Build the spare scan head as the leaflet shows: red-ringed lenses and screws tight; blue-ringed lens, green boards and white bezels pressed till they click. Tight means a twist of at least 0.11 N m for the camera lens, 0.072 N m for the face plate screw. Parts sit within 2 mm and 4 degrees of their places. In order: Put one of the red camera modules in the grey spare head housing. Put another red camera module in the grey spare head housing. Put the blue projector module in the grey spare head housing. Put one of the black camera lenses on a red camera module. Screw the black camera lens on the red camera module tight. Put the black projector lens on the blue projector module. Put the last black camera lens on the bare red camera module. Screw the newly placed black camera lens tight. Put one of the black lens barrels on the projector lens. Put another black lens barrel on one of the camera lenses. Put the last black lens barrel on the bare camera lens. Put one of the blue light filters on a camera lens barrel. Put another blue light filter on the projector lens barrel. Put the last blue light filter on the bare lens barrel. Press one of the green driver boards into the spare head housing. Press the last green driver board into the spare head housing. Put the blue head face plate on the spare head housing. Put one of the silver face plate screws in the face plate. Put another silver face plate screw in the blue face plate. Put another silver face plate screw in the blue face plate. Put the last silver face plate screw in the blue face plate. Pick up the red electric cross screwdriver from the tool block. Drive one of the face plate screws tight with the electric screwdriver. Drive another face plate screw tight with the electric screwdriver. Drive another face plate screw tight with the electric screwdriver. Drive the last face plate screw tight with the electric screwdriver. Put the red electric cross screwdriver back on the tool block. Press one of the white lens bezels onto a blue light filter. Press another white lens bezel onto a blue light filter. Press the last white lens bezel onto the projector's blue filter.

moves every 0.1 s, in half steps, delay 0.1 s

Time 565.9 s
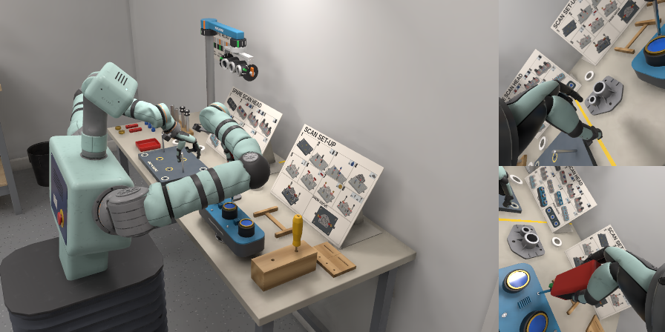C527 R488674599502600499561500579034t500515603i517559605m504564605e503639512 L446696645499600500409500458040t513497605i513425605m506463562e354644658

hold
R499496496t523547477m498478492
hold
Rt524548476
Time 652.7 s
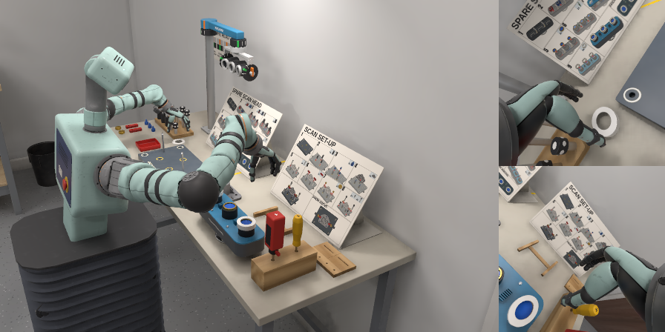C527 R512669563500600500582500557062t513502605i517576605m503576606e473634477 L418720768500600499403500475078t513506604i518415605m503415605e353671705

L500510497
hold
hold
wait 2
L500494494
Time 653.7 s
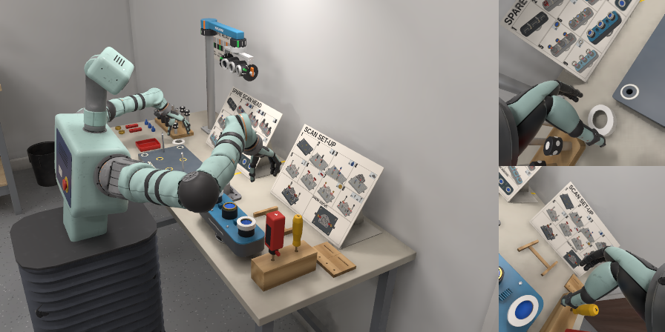C527 R512669562500600500582500557062t513502605i517576605m503576606e473634477 L418723767500600500403500474078t513506604i518415605m503415605e354673704

L499514496
L497532497
L496538498500500497500
L497538497
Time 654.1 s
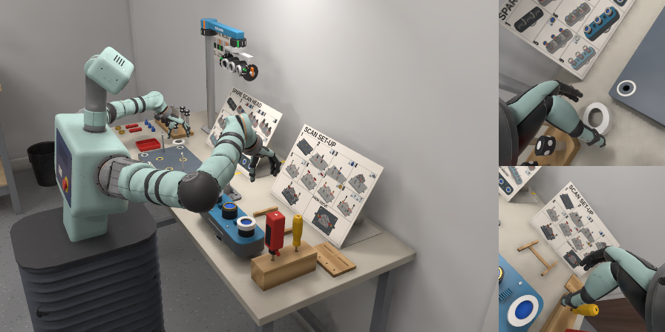C527 R512669562500600500582500557062t513502605i517576605m503576606e473634477 L418728767500600500403500474078t513506604i518415605m503415605e354675704

L497528497
L499516496
L499504499501500501500
hold
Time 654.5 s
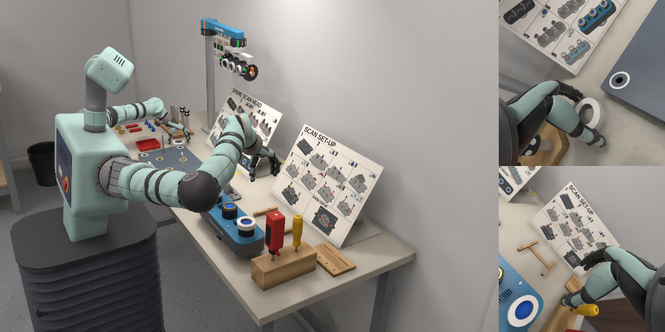C527 R512669562500600500582500557062t513502605i517576605m503576606e473634477 L418734767501600500403501474078t513506604i518415605m503415605e356679703

hold
Lt500496500i500502500m500502500
Lt500494500i500505500m500505500
Lt500494500
Lt500495500i500504500m500505500
Lt500494500i500504500m500505500
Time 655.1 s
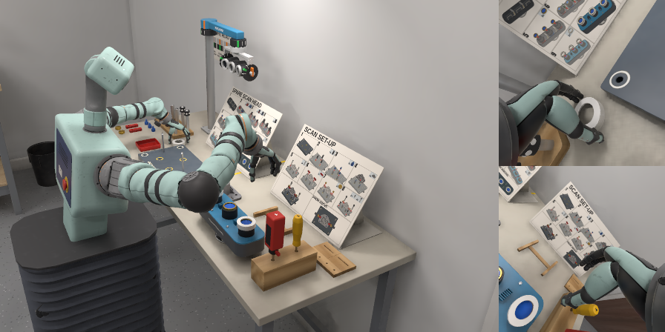C527 R512669562500600500582500557062t513502605i517576605m503576606e473634477 L418734767500600500403500474069t513501604i518420606m503419605e356679703

Lt500494500i500504500m500505500
Lt500494500i500504500m500505500
Lt500495500i500504500m500505500
Lt500495500i500504500m500505500
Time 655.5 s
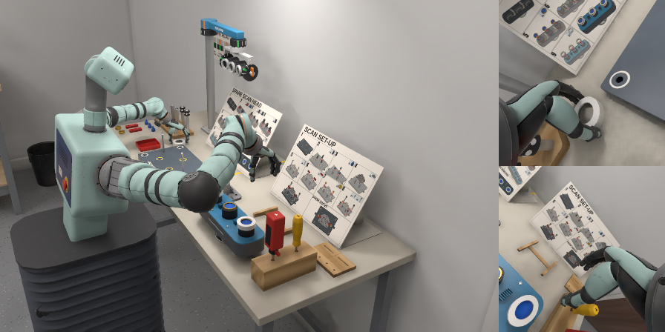C527 R512669562500600500582500557062t513502605i517576605m503576606e473634477 L418734767500600500403500474057t513494604i517425606m503425605e356679703

Lt500499500i500499500m501500500
Lt500488499i500505500m500503499
Lt501477498i500512500m500506499
Lt502471495i500518499m500510499
hold
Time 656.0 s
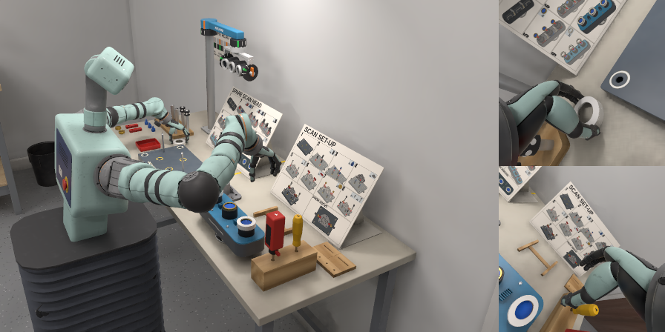C527 R512669562500600500582500557062t513502605i517576605m503576606e473634477 L418734767500600500403500474053t513491604i518426605m503426605e356679703

Lt502473494i499520498m501513498
hold
hold
hold
L497492497
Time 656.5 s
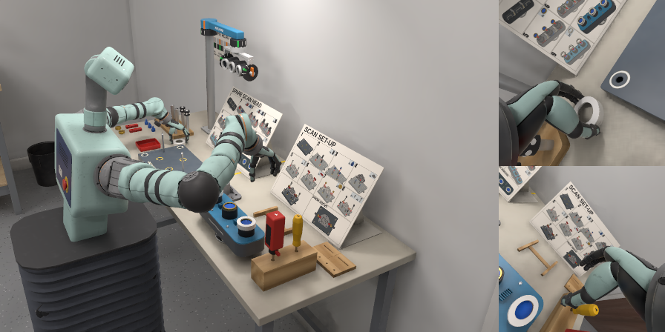C527 R512669562500600500582500557062t513502605i517576605m503576606e473634477 L418734767500600500403500474052t513491604i518427605m503426605e356679703

L497472497
L503450494
L520432474
L536426451
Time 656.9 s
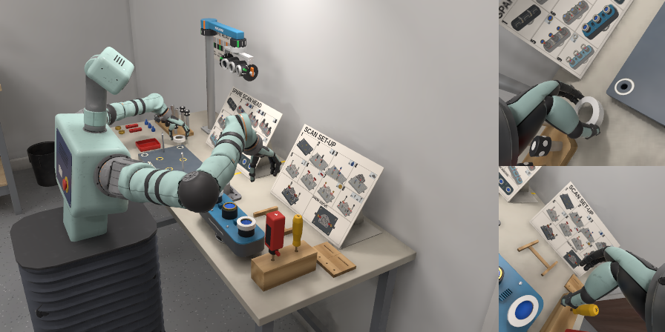C527 R512669562500600500582500557062t513502605i517576605m503576606e473634477 L419727766500600500403500474052t513491604i518427605m503426605e354676704

L550434433
L557446423e491464505
L560452421
L562456419
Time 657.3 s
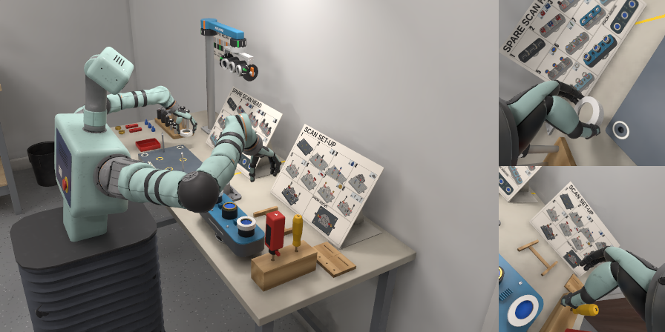C527 R512669562500600500582500557062t513502605i517576605m503576606e473634477 L431714752500600501403500474052t513491604i518427605m503426605e349668705

L562460416
L560460415
L559462416
L558462415
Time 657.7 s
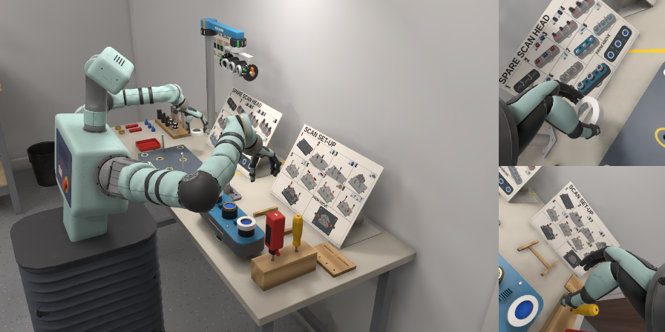C527 R512669562500600500582500557062t513502605i517576605m503576606e473634477 L445705734500600501403500474052t513491604i518427605m503426605e351663706

L556462413
L553462413
L552462412
L548460410
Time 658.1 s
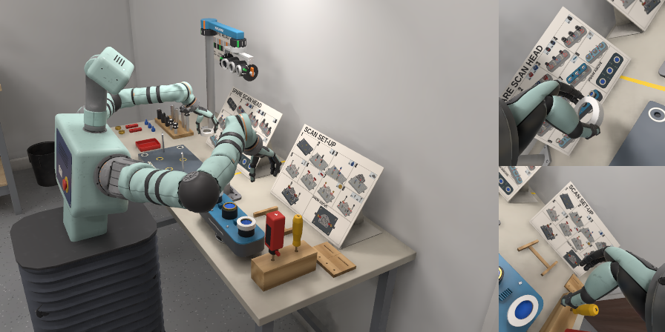C527 R512669562500600500582500557062t513502605i517576605m503576606e473634477 L458698715500600500403500474052t513491604i518427605m503426605e360662706

L541460406
L534460404
L527462402
L520464400
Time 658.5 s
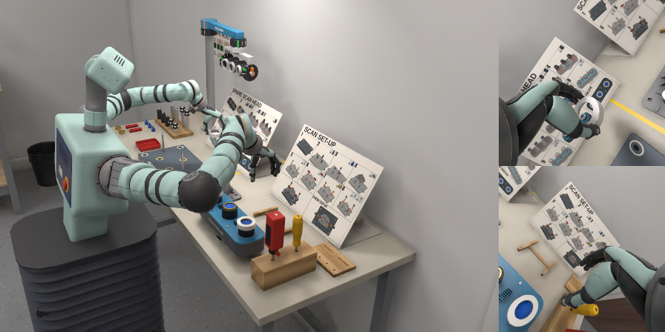C527 R512669562500600500582500557062t513502605i517576605m503576606e473634477 L467690694500600501403500474052t513491604i518427605m503426605e372661706

L514470397
L509476394
L508484393
L508490393
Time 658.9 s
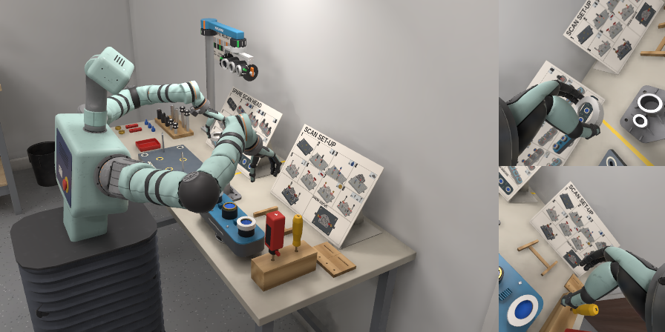C527 R512669562500600500582500557062t513502605i517576605m503576606e473634477 L471684671500600501403500474052t513491604i518427605m503426605e384657703

L510494393
L510498393
L510500393
L512502394
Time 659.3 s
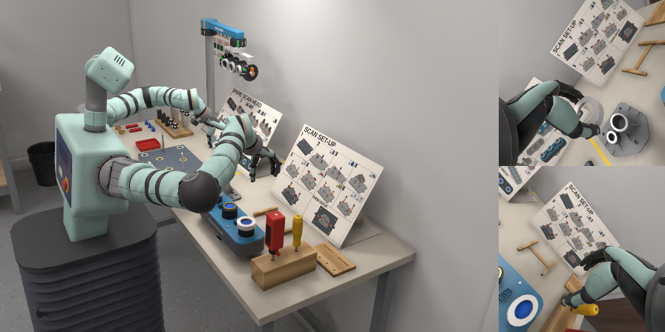C527 R512669562500600500582500557062t513502605i517576605m503576606e473634477 L474684647500600501403500474052t513491604i518427605m503426605e400654697

L513506393e576498441
L515508394
L516508396
L515510394
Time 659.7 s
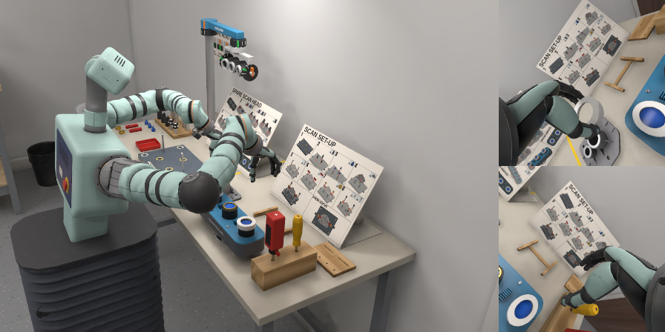C527 R512669562500600500582500557062t513502605i517576605m503576606e473634477 L478686623500600501403500474052t513491604i518427605m503426605e417652684

L513512396
L514514397e551508413
L516518399
L516522402
